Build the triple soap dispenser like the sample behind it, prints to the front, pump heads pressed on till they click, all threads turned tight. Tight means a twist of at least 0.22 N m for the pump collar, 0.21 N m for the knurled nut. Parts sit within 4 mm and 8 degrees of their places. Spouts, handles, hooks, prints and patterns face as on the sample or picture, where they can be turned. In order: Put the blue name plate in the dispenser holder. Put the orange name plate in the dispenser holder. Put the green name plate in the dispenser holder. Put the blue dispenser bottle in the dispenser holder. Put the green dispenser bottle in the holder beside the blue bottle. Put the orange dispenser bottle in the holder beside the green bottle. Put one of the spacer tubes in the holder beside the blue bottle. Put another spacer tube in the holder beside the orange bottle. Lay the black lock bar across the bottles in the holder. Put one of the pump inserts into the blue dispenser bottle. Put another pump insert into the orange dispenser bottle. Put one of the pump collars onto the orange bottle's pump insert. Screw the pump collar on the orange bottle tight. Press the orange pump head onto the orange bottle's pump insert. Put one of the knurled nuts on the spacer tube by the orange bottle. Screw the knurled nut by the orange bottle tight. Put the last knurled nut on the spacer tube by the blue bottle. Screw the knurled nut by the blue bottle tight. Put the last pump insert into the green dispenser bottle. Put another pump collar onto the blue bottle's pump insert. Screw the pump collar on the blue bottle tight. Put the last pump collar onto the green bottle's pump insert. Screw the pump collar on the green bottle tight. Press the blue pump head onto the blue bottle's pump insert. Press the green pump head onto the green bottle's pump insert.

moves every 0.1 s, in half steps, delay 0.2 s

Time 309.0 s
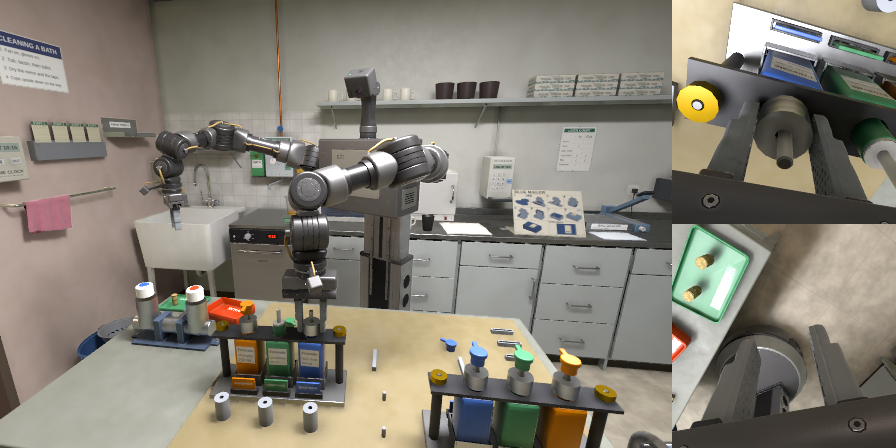C515 R360578538500600500440500580038e390497590 L491600408500600500402500519037e542512437

L502500501500596500500
L502500501500596500500
L502500501500596500500e497488503
L502500501501596498500e497500501
L502500501501596498500e500502500
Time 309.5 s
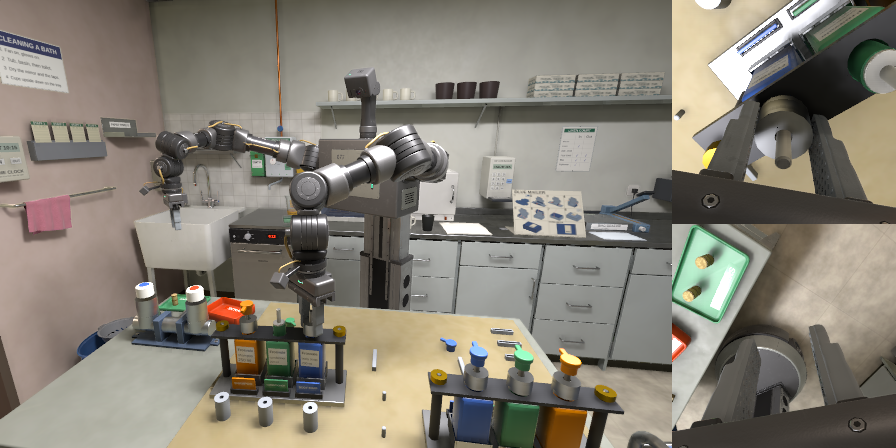C515 R360578538501600500440500580038e390497590 L491600408500600500454500589037e542508438

L503500499501596498500
L503500499501596498500e497500501
L502500501500596500500e501508498
L502500501500598500500
L501500498500600500500
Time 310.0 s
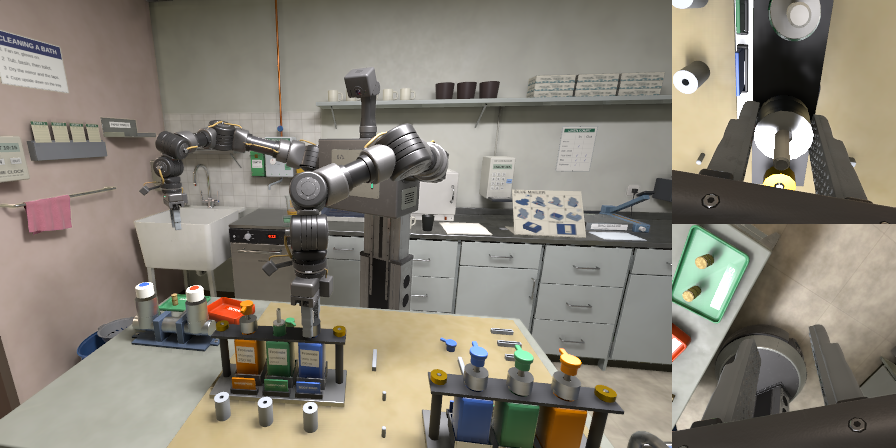C515 R360578538501600500440500580038e390496590 L491600408500600500540500592038e542509438

L500500500500594500490
L497500501500562500490
L500500500
hold
hold
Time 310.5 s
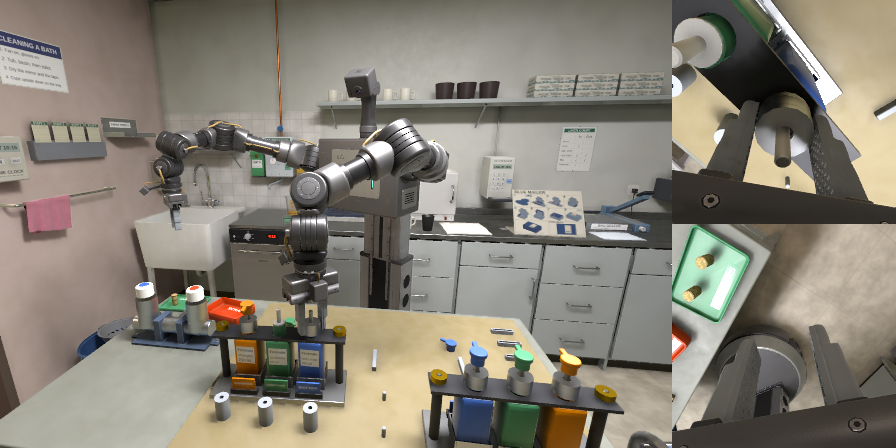C515 R360578538501600500440500580038e390496590 L491600408500600500586500551037e541505439

hold
hold
L500500500500502500510
L500500500500502500509
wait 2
L502486501
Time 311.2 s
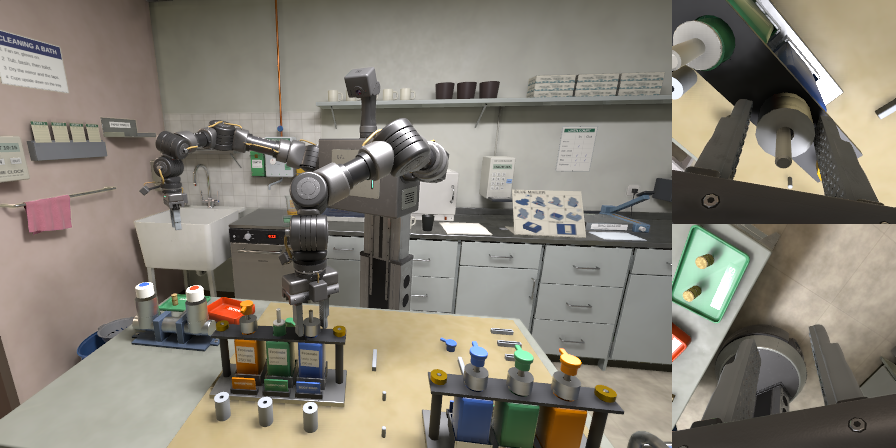C515 R360578538500600500440500580038e390496590 L491600408500600500586500551047e541505439

L502460501
L511450493500490500500
L529458485500474500500
L555476470500452500512
L583492457500428500500
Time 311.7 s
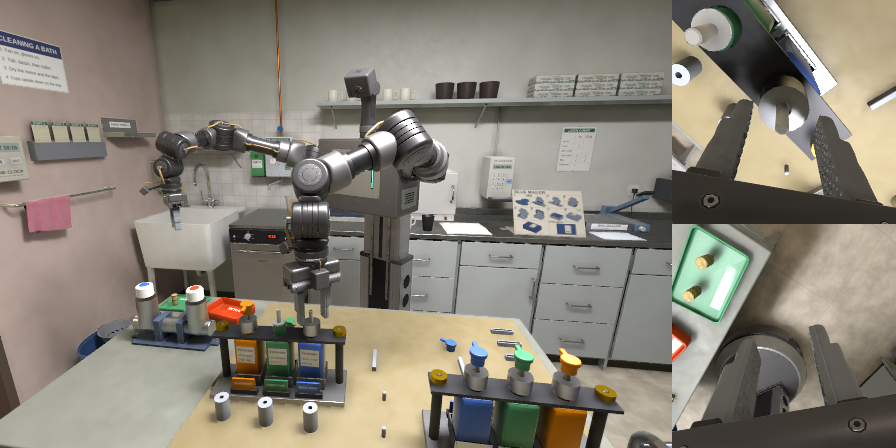C515 R360578538501600500440500580038e390496590 L493593407500600500583500555046e542501439

L601506452500410500500
L611514456500402500500
L614518465500400500500
L615520474500400500500
L612522482500400500500
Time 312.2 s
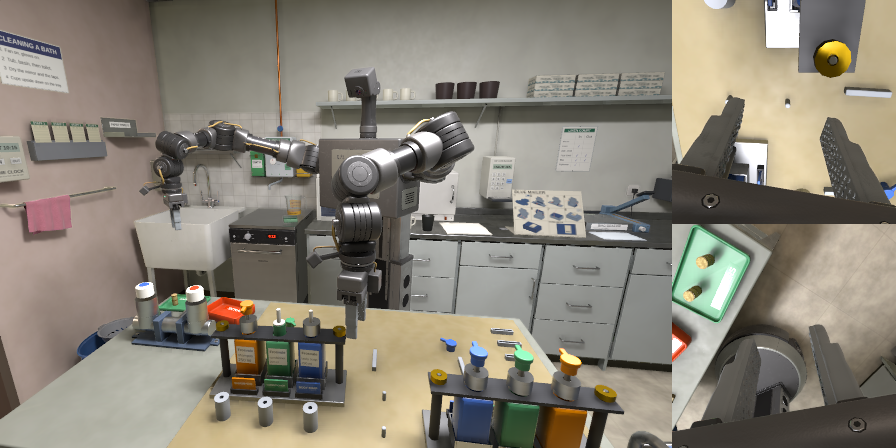C515 R361578538501600500440500580038e390496590 L521593395500600500511500599058e568504431

L613524491500400500500
L617528498500398500500
L614534506500400500500
L617540517501398498500
L614546525500398500500
